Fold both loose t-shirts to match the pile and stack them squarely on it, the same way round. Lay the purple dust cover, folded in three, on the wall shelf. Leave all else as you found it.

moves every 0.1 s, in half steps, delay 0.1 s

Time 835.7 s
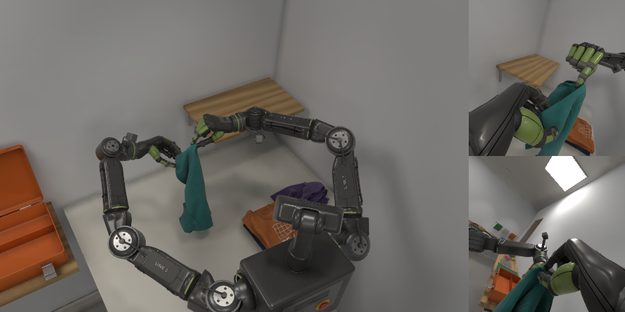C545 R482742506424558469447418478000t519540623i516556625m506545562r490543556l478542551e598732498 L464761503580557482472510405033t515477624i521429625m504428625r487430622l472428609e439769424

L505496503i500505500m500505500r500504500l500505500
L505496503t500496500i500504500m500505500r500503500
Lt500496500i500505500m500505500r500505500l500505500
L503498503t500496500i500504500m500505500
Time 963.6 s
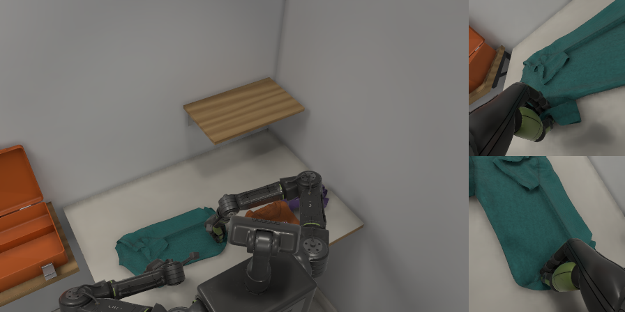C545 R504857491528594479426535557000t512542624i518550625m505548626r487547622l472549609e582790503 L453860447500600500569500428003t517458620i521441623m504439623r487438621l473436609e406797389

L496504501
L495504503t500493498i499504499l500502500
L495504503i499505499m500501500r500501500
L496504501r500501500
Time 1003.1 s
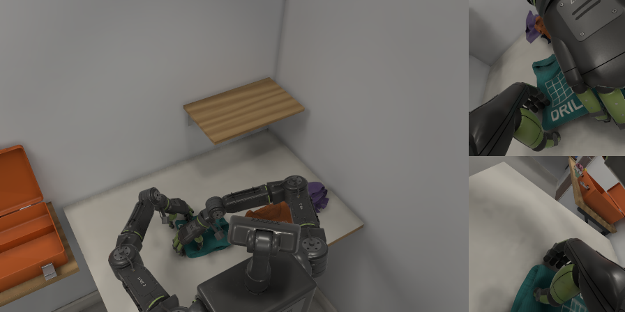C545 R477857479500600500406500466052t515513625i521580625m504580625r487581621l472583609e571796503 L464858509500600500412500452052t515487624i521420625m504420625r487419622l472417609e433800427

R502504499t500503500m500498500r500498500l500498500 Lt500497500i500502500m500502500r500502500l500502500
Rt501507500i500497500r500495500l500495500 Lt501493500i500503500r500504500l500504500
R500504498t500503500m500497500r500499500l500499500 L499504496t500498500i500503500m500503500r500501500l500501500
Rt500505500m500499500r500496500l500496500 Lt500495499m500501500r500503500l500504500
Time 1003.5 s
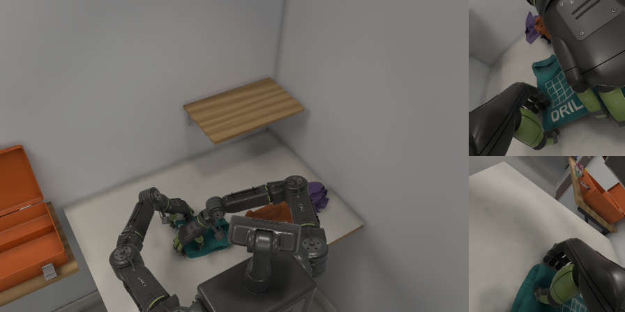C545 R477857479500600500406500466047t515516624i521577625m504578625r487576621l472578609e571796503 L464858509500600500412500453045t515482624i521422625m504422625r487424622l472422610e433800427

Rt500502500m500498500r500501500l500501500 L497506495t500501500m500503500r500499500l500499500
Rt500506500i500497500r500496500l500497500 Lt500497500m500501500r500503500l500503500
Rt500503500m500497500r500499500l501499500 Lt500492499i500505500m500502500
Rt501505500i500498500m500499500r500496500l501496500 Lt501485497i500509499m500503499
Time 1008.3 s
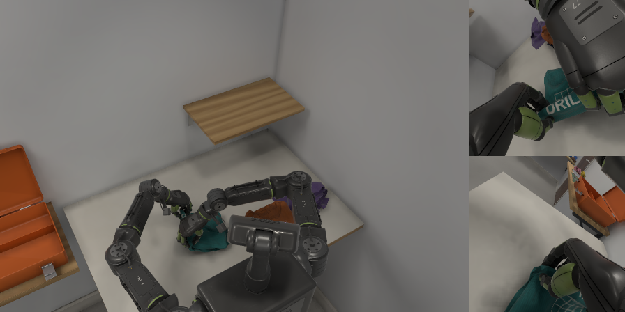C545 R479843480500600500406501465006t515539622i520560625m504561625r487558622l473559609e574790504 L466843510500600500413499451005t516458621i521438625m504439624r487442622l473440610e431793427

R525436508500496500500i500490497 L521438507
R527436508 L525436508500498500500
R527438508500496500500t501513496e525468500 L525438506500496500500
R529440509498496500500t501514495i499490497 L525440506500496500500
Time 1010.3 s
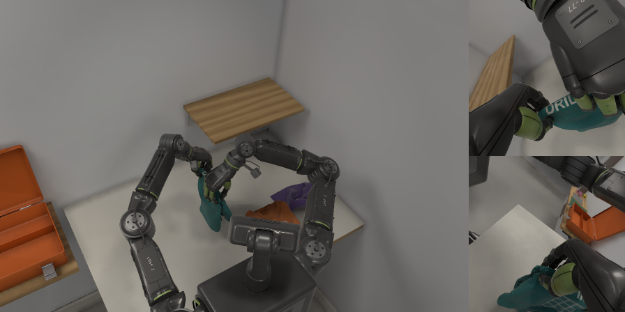C545 R503793489501600500413500450006t516539623i521559625m504559624r487556622l472557609e591770501 L485793516500600499422499438005t516458621i521438625m504439624r487442622l473440610e444764434

hold
hold
R499498496
hold
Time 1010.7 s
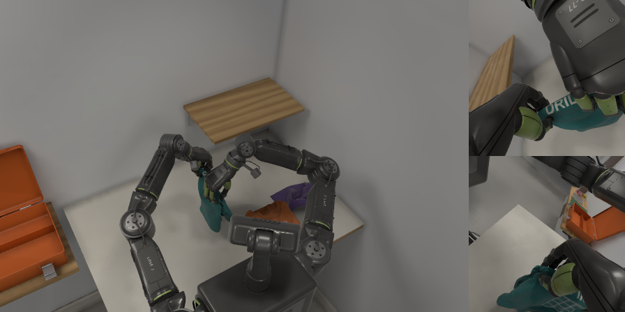C545 R503793488501600500413501450006t516539623i521559625m504559624r487556622l472557609e591770501 L485793516500600499422499438005t516458621i521438625m504439624r487442622l473440610e444764434

hold
L499498496
hold
hold
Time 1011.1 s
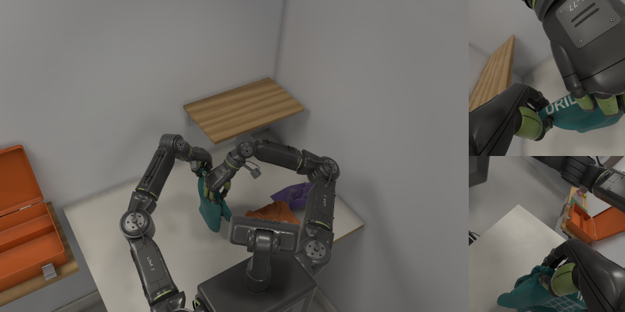C545 R503793488501600500413501450006t516539623i521559625m504559624r487556622l472557609e591770501 L485793516500600499422499438005t516458621i521438625m504439624r487442622l473440610e444764434

hold
hold
hold
hold
hold
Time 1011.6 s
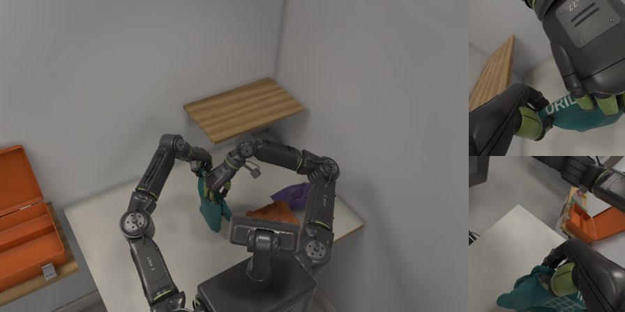C545 R503793488501600500413501450006t516539623i521559625m504559624r487556622l472557609e591770501 L485793516500600499422499438005t516458621i521438625m504439624r487442622l473440610e444764434

hold
hold
hold
R500496498500494498500 L495496495502494499500
R504494501503488497500 L492494490504486499500
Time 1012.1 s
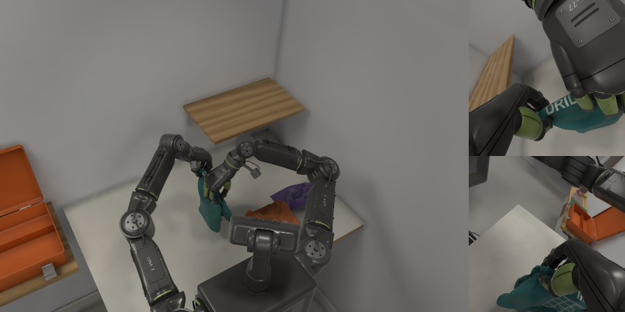C545 R503793488501600500413501450006t516539623i521559625m504559624r487556622l472557609e591770501 L485793516500600500422500437005t516458621i521438625m504439624r487442622l473440610e443764434

R505494503505480495500 L485492486505478497500
R507492506508474494500 L483488484505472495500
R506490508508472492500 L481488483508472494500
R506490508506472491500 L483490484508472494500
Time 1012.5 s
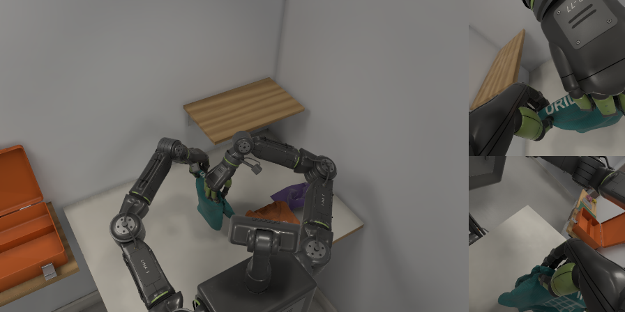C545 R504792490504600505423506437006t517539623i521559625m504559624r487556622l472557609e586769502 L482792514502600504434504425004t515458621i521438625m504439624r487442622l473440610e434763428

R504492509506472491500 L484492482508470494500e465484467
R504492511508472492500 L484492482508470494500e467482466
R502492509508472494500 L483490484507472496500e474482469
R502492509508472494500 L483492484507472496500e480482473
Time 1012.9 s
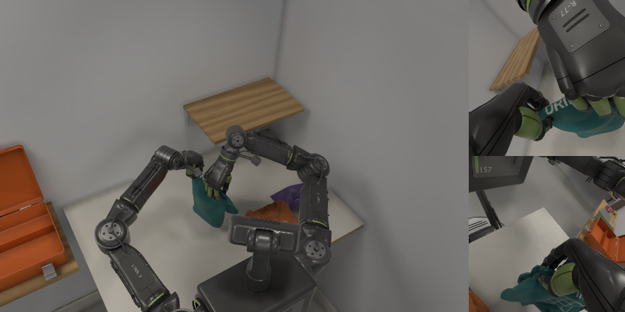C545 R506791493508599510436513424006t517539623i521559625m504559624r487556622l472557609e582768502 L479791512505599510450511414004t515458621i521438625m504439624r487442622l473440610e428760422

R500492510510472494500 L484492482507470496500
R499492512512472494500 L484492482507470497500
R497494514511472496500 L484492482507470497500
R496494516509472496500e474488498 L486494482507470497500i500509497
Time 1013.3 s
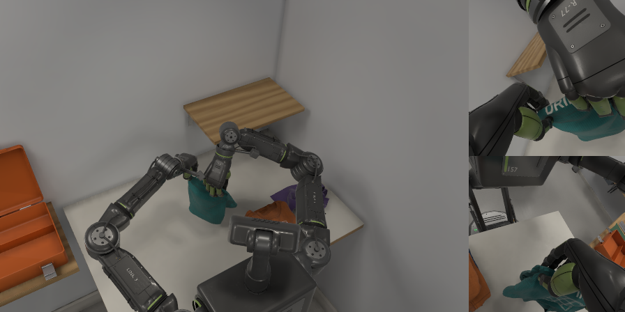C545 R506789496509598518454521413005t517539623i521559625m504559624r487556622l472557609e576766502 L475790509504599516471516406004t514458621i521438625m504439624r487442622l473440610e424756415

R494494517510470494500e472482496 L485494484509470498500m500503499
R492494517510470494500e470482495 L487494485509470498500
R492494517511472496500e479476493 L487494485508470500500
R490494516511472498500e479470491 L487494485506470499500
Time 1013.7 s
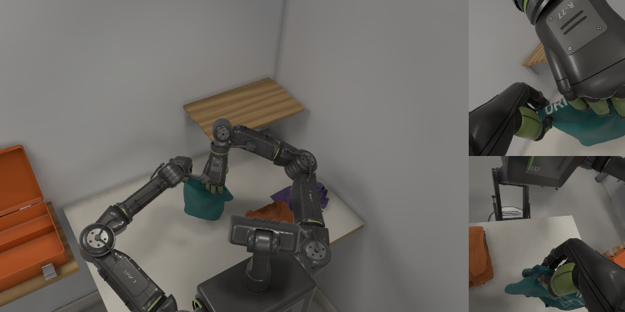C545 R504788501507596528478529407005t518539623i521559625m504559624r487556622l472557609e569762501 L471788506501597523495523403004t514457621i521438625m504439624r487442622l473440610e422750410

R490494518511472498500e482470490 L489494485506470499500
R489496520511472498500e482472490 L489496485508470502500
R487496520512472501500e482474490 L491496488508470502500
R487496522512472501500e484476490 L491496488508470502500
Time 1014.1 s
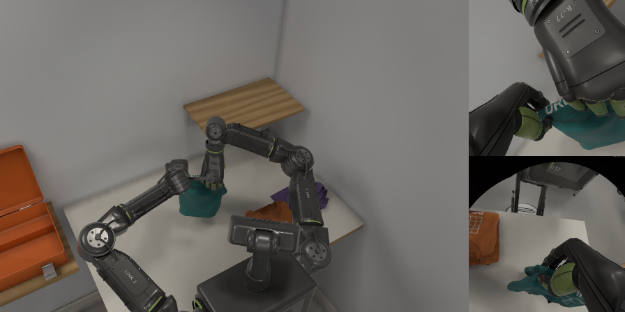C545 R502788505502594535495535406005t518539623i521559625m504559624r487556622l472557609e566757499 L469788504495596528514528405004t514457621i521438625m504439624r487442622l473440610e423748409

R486496524510470500500e480476489 L493496488508470502500
R486496524510470500500e479484491 L492496490508472502500
R485496521510472500500e481494494 L494500490507472504500
R484496523510472502500e483490494 L496498491507470504500
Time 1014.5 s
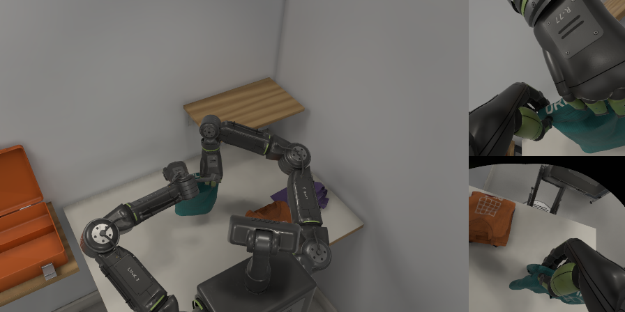C545 R498787511492591542515542411005t518539623i521559625m504559624r487556622l472557609e563752497 L466787502488594532534534412004t514457621i521438625m504439624r487442622l473440610e426745411

R484498525510472502500e488486491 L496496493507470504500
R484498523509472504500e487490493 L497498495505470505500
R480498522509472504500 L497500495505470505500
R478498524509470504500 L499500494507470506500
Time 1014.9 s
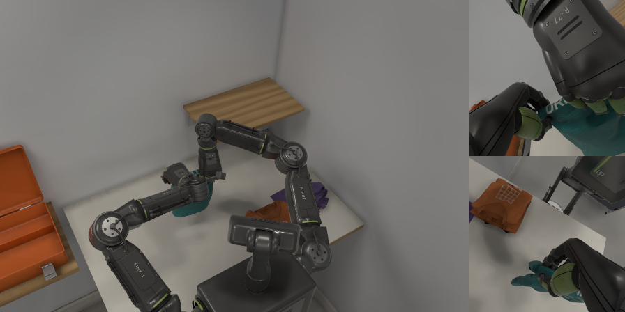C545 R494787517480587545534550420005t518539623i521559625m504559624r487556622l472557609e559750496 L465787501476592532554540426004t514457621i521438625m504439624r487442622l473440610e434742416

R476500523509470504500 L499498496507470506500
R478500524509472504500 L499498496507472506500e537492525
R481498518507478504500 L499498496505478503500
R485496511505484503500 L499498496503482503500
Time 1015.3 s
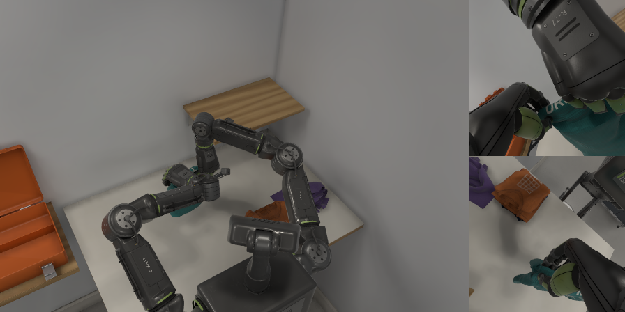C545 R488787523468583545548556432005t519539623i521559625m504559624r487556622l472557609e556751496 L464787500466589531566546441004t514457621i521438625m504439624r487442622l473440610e441740421

R493498504504492501500
R498498500
hold
hold
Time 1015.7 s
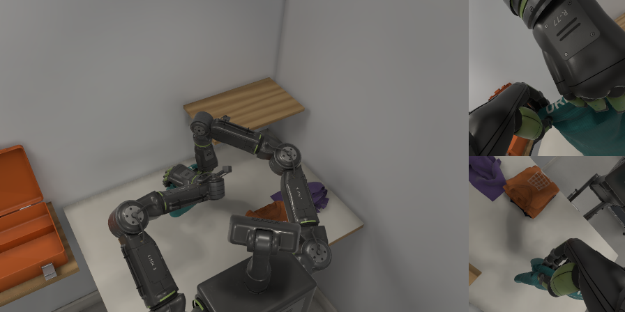C545 R487787525465582545551557436005t519539623i521559625m504559624r487556622l472557609e555751495 L464787500463588529569547445004t514457621i521438625m504439624r487442622l473440610e443741422

hold
hold
hold
hold
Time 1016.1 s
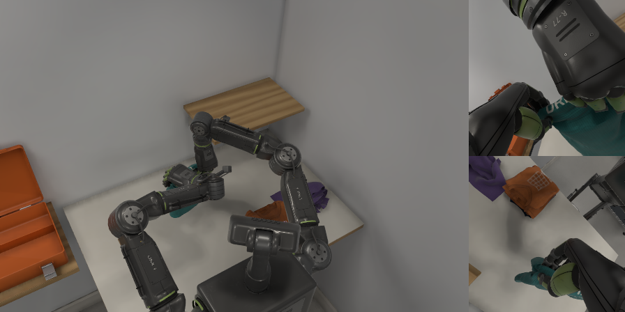C545 R487787525465582545551557436005t519539623i521559625m504559624r487556622l472557609e555751495 L464787500463588529569547445004t514457621i521438625m504439624r487442622l473440610e443741422

B495494494
B486483483
B477471471
B469463462
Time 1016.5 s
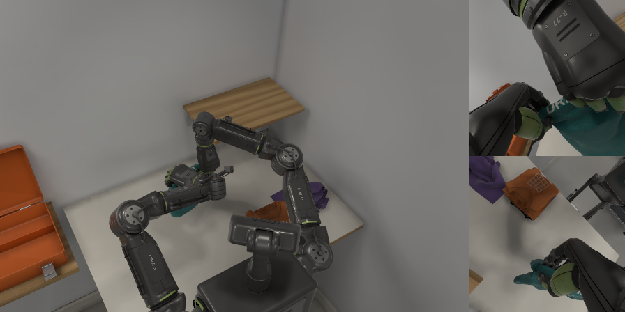C545 R495788525467582546549557434005t519539623i521559625m504559624r487556622l472557609e569751493 L471788501465589530568546443004t514457621i521438625m504439624r487442622l473440610e453740425

B464457456
B462455454
B464457456
B469463462
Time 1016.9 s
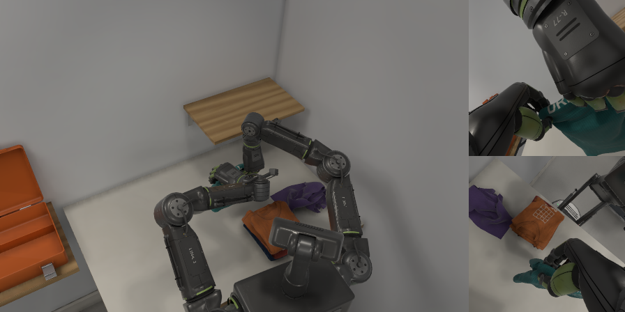C545 R535787525471582550541557429005t519539623i521559625m504559624r487556622l472557609e598751486 L509787504468588534560547435004t514457621i521438625m504439624r487442622l473440610e476740431

B476471471
B485482481
hold
hold
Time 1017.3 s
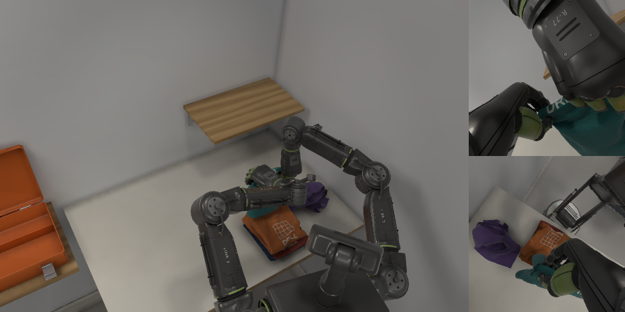C545 R565787522476582552534557426005t518539623i521559625m504559624r487556622l472557609e622751477 L537787503471588537554547430004t514457621i521438625m504439624r487442622l473440610e496741433

hold
hold
hold
hold
